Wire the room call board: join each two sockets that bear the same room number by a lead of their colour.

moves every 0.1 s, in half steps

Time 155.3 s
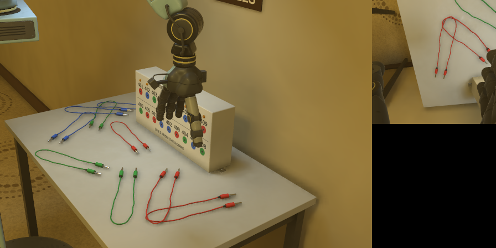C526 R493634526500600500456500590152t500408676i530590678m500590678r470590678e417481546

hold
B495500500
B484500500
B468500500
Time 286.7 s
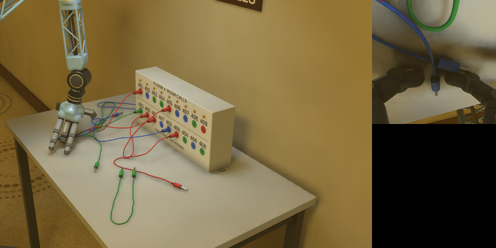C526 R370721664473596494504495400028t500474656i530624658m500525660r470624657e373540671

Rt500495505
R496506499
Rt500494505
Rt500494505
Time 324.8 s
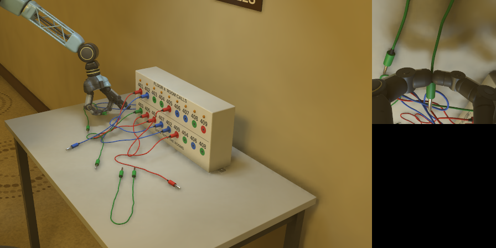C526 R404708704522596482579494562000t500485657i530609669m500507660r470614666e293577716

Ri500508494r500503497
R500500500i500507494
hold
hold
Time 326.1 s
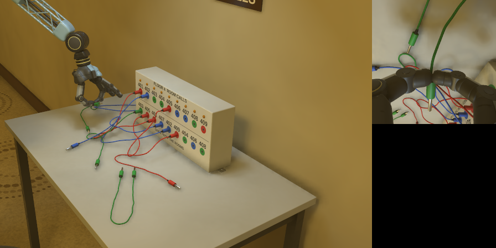C526 R396691693523597489568492573000t500485657i530620661m500507660r470617663e289555707

R491434418503468505500
R499444414503466505500
R511458413503466505500
R522472415505466505500
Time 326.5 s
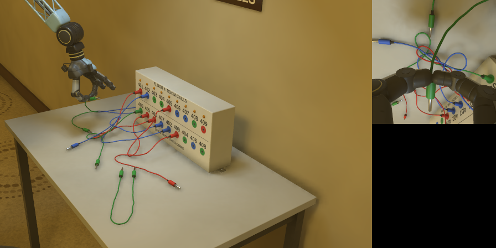C526 R395681679522597496552491585000t500485657i530620661m500507660r470617663e299532693

R530484415505466505500
R536494416503464505500
R540498415503464505500
R542500414503464505500
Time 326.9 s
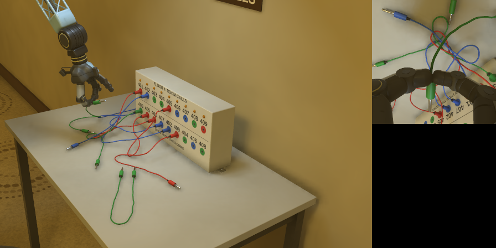C526 R401678662519598505530490595000t500485657i530620661m500507660r470617663e320521682

R543500412504464507500
R545500410504462507500
R547500411504462507500
R552502412502462508500e602518468
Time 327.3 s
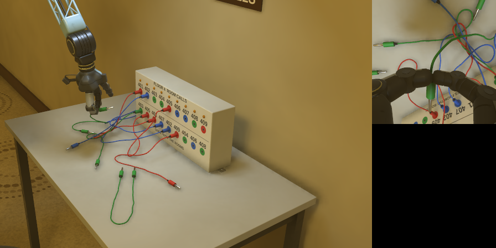C526 R409678645513598512506487599000t500485657i530620661m500507660r470617663e341520673

R560508414502462508500e603530474
R572514422502462508500
R582520430501464506500
R591524440499466506500
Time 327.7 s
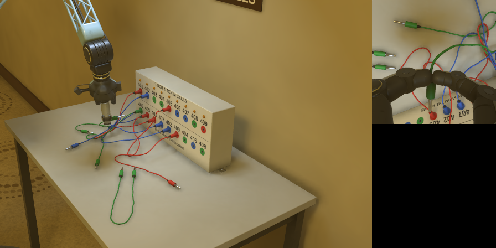C526 R424680627504599516477485596000t500485657i530620661m500507660r470617663e363527667

R596530453499470506500
R601534467499474504500
R603538476501476504500
R603542483500476502500
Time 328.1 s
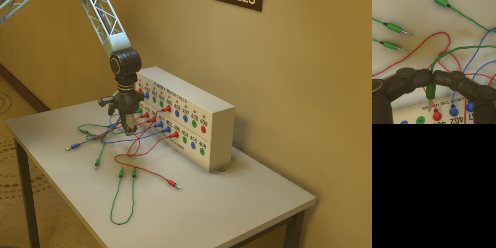C526 R444687619496599516459484590000t500485657i530620661m500507660r470617663e381541663

R598550490500478502500
R591558495500480502500
R578562501500482502500
R560558503500484500500
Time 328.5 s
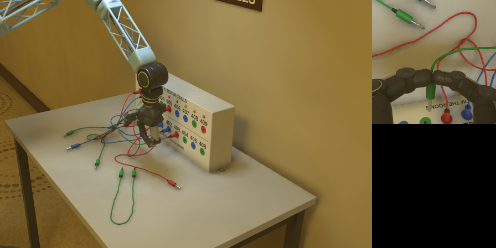C526 R462698617491598515447483583000t500485657i530620661m500507660r470617663e395557659

R543548507500488500500
R524532507500492500500
R512520506
R505508503
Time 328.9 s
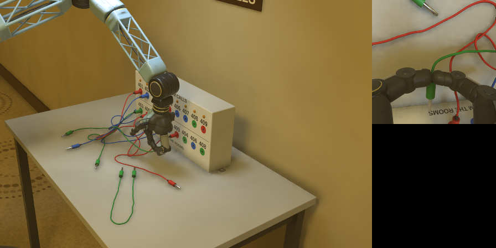C526 R468705618489598514441482579000t500485657i530620661m500507660r470617663e400565658

hold
hold
hold
R508500506500498498500
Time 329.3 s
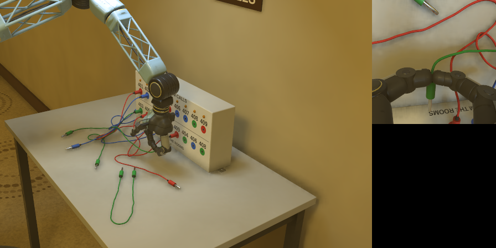C526 R469705619489598514442482579000t500485657i530620661m500507660r470617663e400565658

R518500514
R534500525500498500500
R544500533500498502500
R547500534
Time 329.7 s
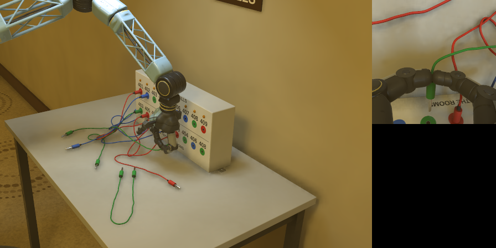C526 R476705624489598514440482578000t500485657i530620661m500507660r470617663e401568658

R540500530498498500500
R530498522
R522498514
R514498509
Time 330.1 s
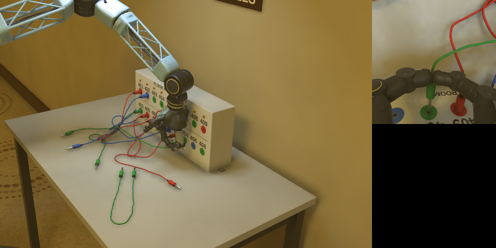C526 R481705628489599513440483578000t500485657i530620661m500507660r470617663e402572659

R512498508
hold
hold
R500498500502500500500
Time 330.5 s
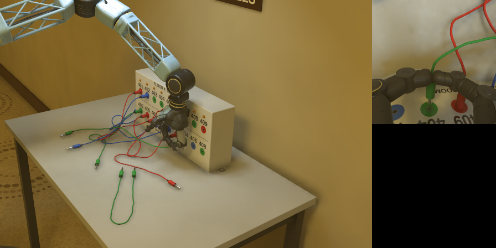C526 R483705629489599513440483578000t500485657i530620661m500507660r470617663e403573659

hold
hold
R502500500502500498500
R502498500505502493500
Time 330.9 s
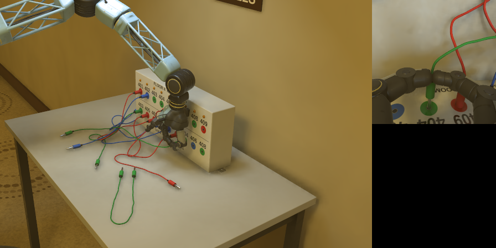C526 R483705629490598514440483578000t500485657i530620661m500507660r470617663e403573659

R502494500508502488500
R502492500511504485500
R505492503511504487500
R509494504509502488500i500504496r500508494
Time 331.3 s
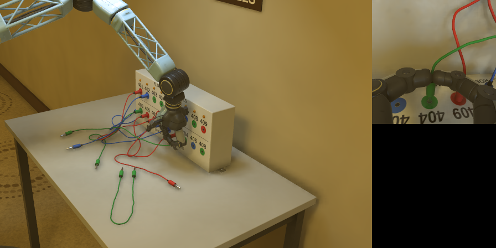C526 R483704629498598520440483578000t500485658i530620661m500507660r470617663e402567656

R512498509506500492500
R516498515505500495500i500503497r500508493
R518500516i500501500r500503497
R520500516503500495500i500499501r500503497
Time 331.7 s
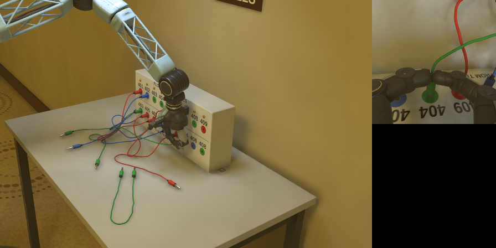C526 R486704631502597523440482578000t500485658i530624657m500507660r470624658e402566655

R521500518i500500501
R523500519503500495500
R521500518
R521500518
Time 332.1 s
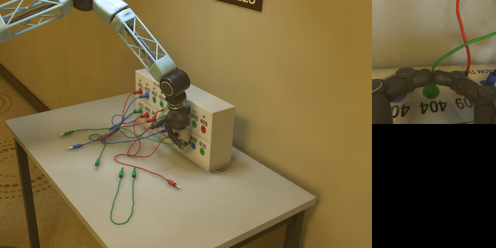C526 R488704632504597525440483578000t500485657i530624658m500508660r470625657e403567654

R519500518502500498500i500503497r500503497
hold
hold
R508500506i500503497
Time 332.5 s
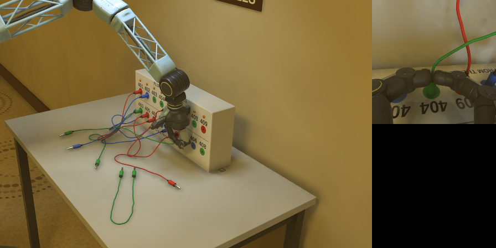C526 R488704632505597525441483579000t500485657i530625657m500508660r470625657e403567654

R497500497t500502499r500503497
R495500495
hold
Ri500503497r500503497
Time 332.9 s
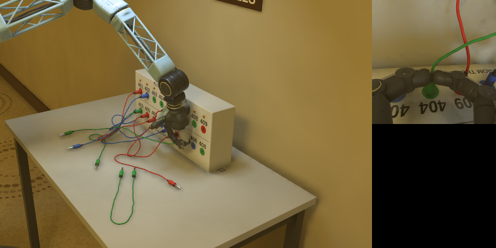C526 R488704632505597525440483578000t500484658i530625656m500507660r470626656e403566654

R499500496
hold
Rt500500501i500499500m500507500r500499501
Rt500496500m500513500
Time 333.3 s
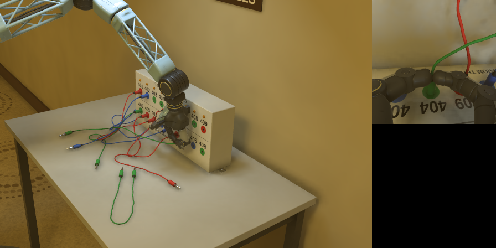C526 R488704632505597525440483578001t500485658i530624658m500509659r470626656e403566654

R498502498t500491501m500518500
Rt500492500i500504496m500511500r500499501
R498500502t500495500i500505496m500503500
hold
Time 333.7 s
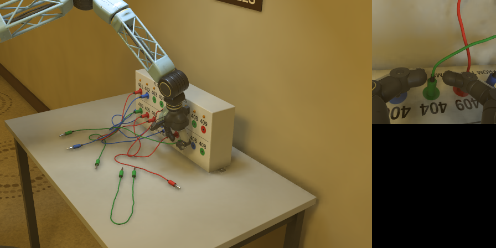C526 R488704632505597525440483578022t500477658i530622660m500523660r470625657e403566654

R495496497
R488494491i500501499
R475488481
R463480472
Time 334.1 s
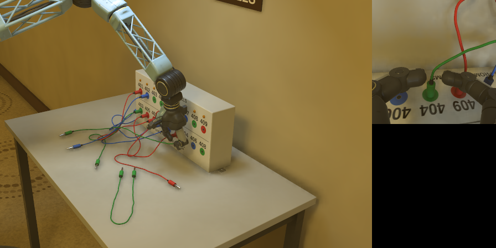C526 R485703630505597525440483578021t500477658i530625657m500521660r470625657e402564654

R455470465
R452458462500498500500
R457442465500492500500
R469422472500486500500
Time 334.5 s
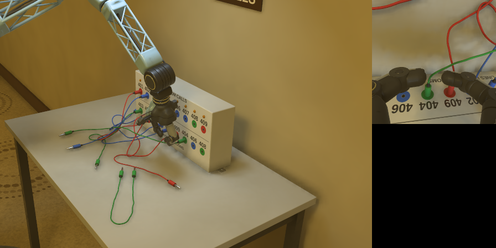C526 R476693622505597525437483576021t500477658i530625657m500521660r470624658e398553652

R475410473500478498500
R472412467499468496500r500501499
R464426459499462496500r500503497
R461448454499460496500
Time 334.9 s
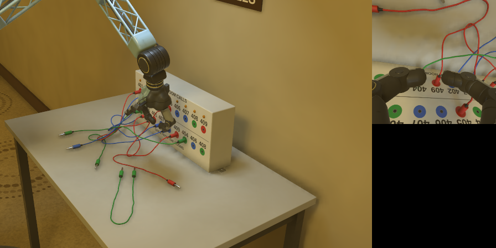C526 R470678617504597525424486563021t500477658i530625657m500521660r470623658e391540648

R460470450501460496500r500502498
R457486448501460496500
R457498446501460496500
R458506450501460496500
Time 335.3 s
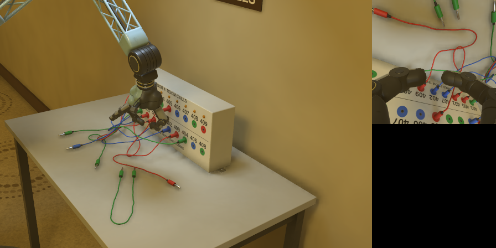C526 R461674605500596526408490537021t500477658i530625657m500521660r470623659e390533640

R458522450502460498500
R458538452503460497500
R463562455503462495500
R469582462503466495500
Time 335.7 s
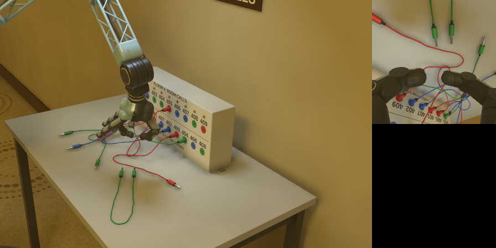C526 R453681597496596527401492513021t500477658i530625657m500521660r470623659e394534632

R477590472502474498500
R486584483502482498500
R491566490500488498500
R495546495
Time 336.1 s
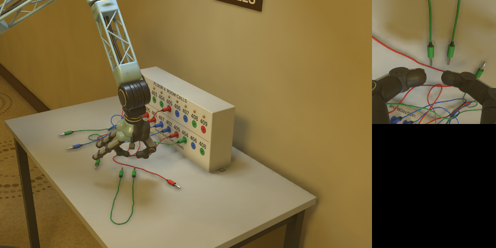C526 R450699593493596527400494497021t500477658i530625657m500521660r470623659e403543627

R497524497500498500500
R498510500
hold
hold
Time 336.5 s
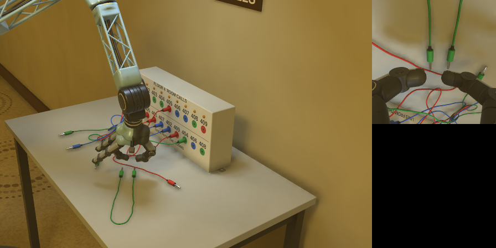C526 R450701592493596528400494497021t500477658i530625657m500521660r470623659e405546627

hold
R502508500
R502518500500498500500
R502536500500496500500
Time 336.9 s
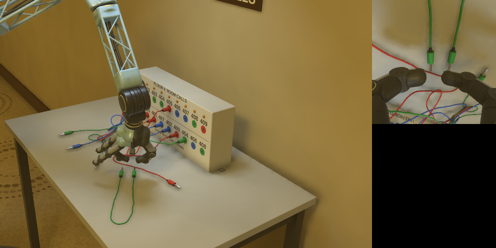C526 R450703593493596528400494496021t500477658i530625657m500521660r470623659e405547627

R502550500
R502564498500496500500
R502566498
R502556498
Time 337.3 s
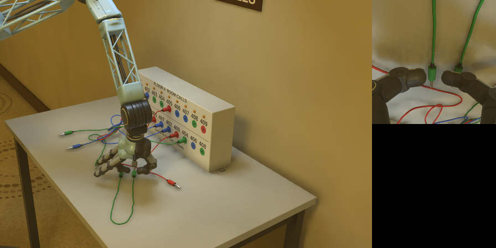C526 R450716592492596527400493494021t500477658i530625657m500521660r470623659e410556625

R500542500
R500528502
R498518500
R500508498
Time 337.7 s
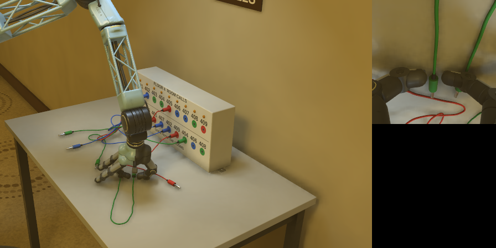C526 R451720592493596527400494494020t500478657i530625657m500521660r470623659e413560624

hold
hold
R498506498t500499502
Rr500502498
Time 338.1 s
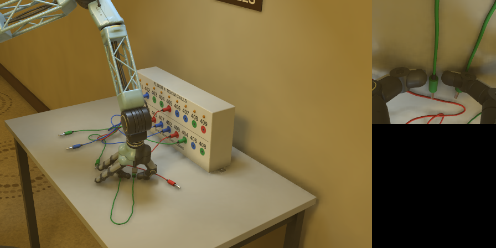C526 R451720592493596527400494494020t500478656i530625657m500521660r470623659e413560624

Rt500502502m500496501
R497506497t500503501
Rm500495500
Rt500503501m500495500
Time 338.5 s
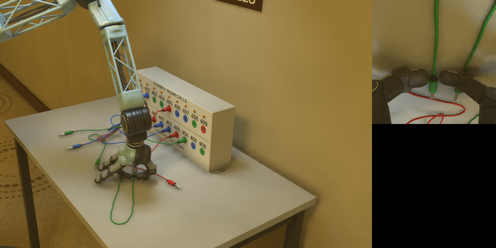C526 R451720592493596527400494494013t500481656i530625657m500517660r470622659e413560624

Rm500495500
Rm500495500
Rt500502501m500495500
Rt500503501m500495500
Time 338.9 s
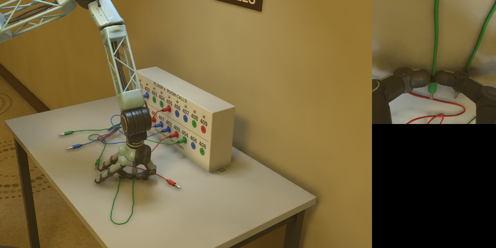C526 R451720592493596527400494494005t500483656i530625657m500511660r470622659e413560624

Rt500498501m500499500
Rt500502500i500498502m500495497r500501499
Rt500505498i500494505m500490494r500497502
Rt500507498i500493506m500487493r500493505
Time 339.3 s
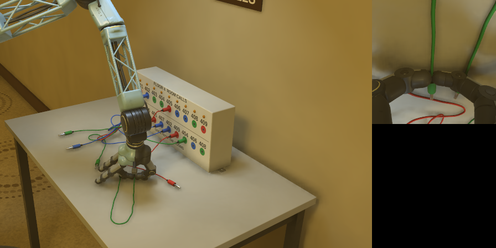C526 R451721592493596527400494494000t500484655i530622660m500507658r470618663e413560624

Ri500493506m500491495r500493506
Ri500492506m500490495r500496503
Rt500507498m500489494r500498501
Ri500492506m500488493r500498501
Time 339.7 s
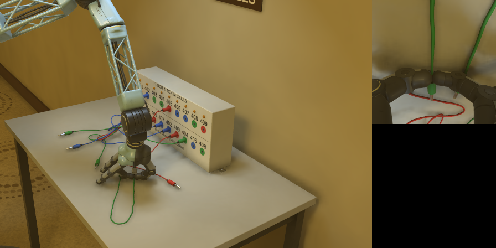C526 R450721592492596527400493494000t500485656i530619662m500507659r470610668e413560624

Rt500508497i500492506r500496503
Rr500494504
hold
Ri500492506m500487493r500499501
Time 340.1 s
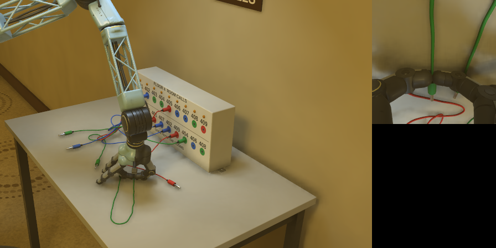C526 R450721592492596527400493494000t500485656i530618663m500507659r470605672e413560624

R500500500r500499500
R500494500
R502482502
R502470502t500509496i500492506m500486492r500497502
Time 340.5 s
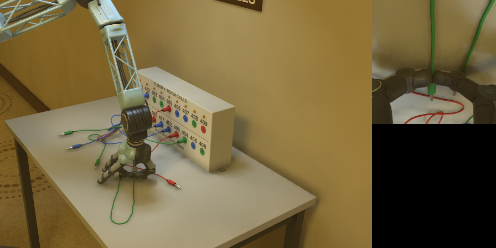C526 R451718592492596527400493494000t500485657i530612667m500507660r470604672e412559625

R500458500t500508496i500492505m500487492r500495503
R498450500t500506498i500493504m500491495
R500454500t500504499i500497502m500493497r500498501
R500468500t500503499i500496502m500495497
